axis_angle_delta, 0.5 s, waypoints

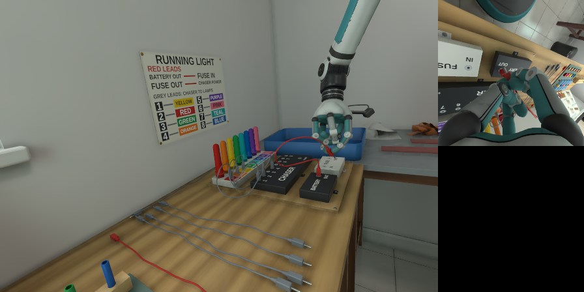R 407 -172 115, -3 45 -89, 54 75 37, 20, tips 0 29 98, 11 -2 143, 11 -8 118, 0 -11 116, -12 -3 144. Base. Camera 308 489 319, 59 -77 -24, -80 -58 -13

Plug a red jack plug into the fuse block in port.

position: 2.0 -6.8 -3.7; rotation: 0.14 -0.70 0.70 26.2; gripper: 1.9; thumb: 0.0 -0.1 0.2; index: -0.7 0.0 -0.4; middle: -0.5 -0.2 -0.1; ring: 0.9 -0.1 -1.0; little: 0.8 0.1 -0.4
base: 0.0 0.0 0.0
